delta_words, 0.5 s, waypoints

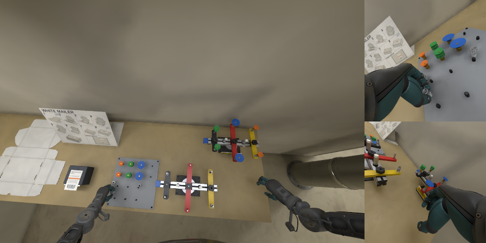R 427 783 -42, 0 100 1, -42 -1 91, 38, tips 15 20 124, 24 73 126, 6 74 125, -10 40 66. L -447 953 -75, -1 100 -1, 8 -1 -100, 11, tips 15 -33 124, 24 -59 126, 6 -59 126, -10 -40 66. Base. Camera 1836, 0 92 40, 100 0 0

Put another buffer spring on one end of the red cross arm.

R close 1t500500500i500501500m500500500r500500500 L right 26 up 23 near 4 close 11t501495499i499503499m500502499r500500495 B500500500
